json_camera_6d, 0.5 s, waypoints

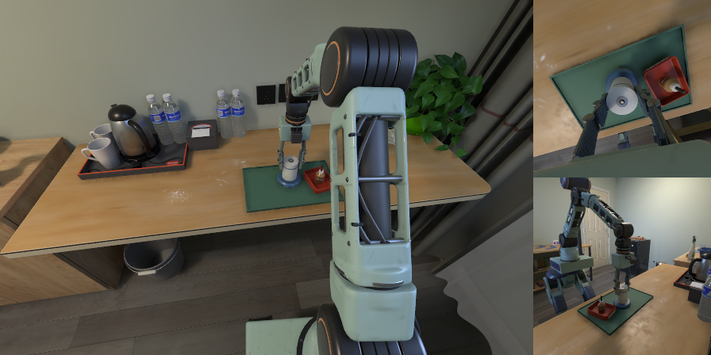R 89 -52 816, 0 70 72, 100 -4 5, 55. Camera 648, 0 -69 -72
{"arm": {"position": [0.089, -0.052, 0.816], "rotation": [-0.062, -0.716, 0.696, 0.998, -0.043, 0.045], "gripper": 0.055}}

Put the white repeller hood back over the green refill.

{"arm": {"position": [0.089, -0.050, 0.819], "rotation": [-0.063, -0.716, 0.695, 0.998, -0.043, 0.046], "gripper": 0.078}}
